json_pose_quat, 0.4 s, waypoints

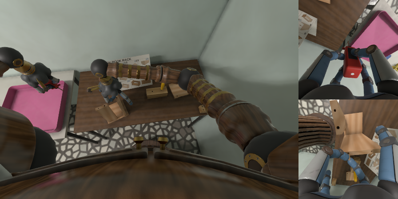R 459 235 342, 0 0 -100, 92 -40 0, 1, tips 0 -10 162, 114 0 178, -1 11 162, -115 0 178. L 504 623 419, 19 17 -97, -98 8 -18, 31, tips 0 25 176, 15 -12 173, -21 -25 176, -34 13 179. Base. Camera 97 7 1078, 42 1 -91, 2 -100 0
{"right": {"position": [0.459, 0.235, 0.342], "rotation": [0.001, -0.838, -0.546, -0.001], "gripper": 0.001, "thumb": [0.000, -0.010, 0.162], "index": [0.114, 0.000, 0.178], "middle": [-0.001, 0.011, 0.162], "ring": [-0.115, 0.000, 0.178]}, "left": {"position": [0.504, 0.623, 0.419], "rotation": [0.130, -0.678, 0.723, -0.005], "gripper": 0.031, "thumb": [0.000, 0.025, 0.176], "index": [0.015, -0.012, 0.173], "middle": [-0.021, -0.025, 0.176], "ring": [-0.034, 0.013, 0.179]}, "base": [0.000, 0.000, 0.000]}

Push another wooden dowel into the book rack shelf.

{"right": {"position": [0.459, 0.233, 0.336], "rotation": [0.002, -0.838, -0.546, -0.002], "gripper": 0.000, "thumb": [0.000, 0.000, 0.154], "middle": [0.000, -0.003, 0.151], "ring": [-0.114, 0.000, 0.178]}, "left": {"position": [0.504, 0.622, 0.420], "rotation": [0.130, -0.673, 0.728, -0.002], "gripper": 0.016, "thumb": [0.005, -0.004, 0.156], "index": [-0.012, -0.003, 0.154], "middle": [-0.010, 0.015, 0.150], "ring": [0.021, 0.006, 0.135]}, "base": [0.000, 0.001, 0.000]}
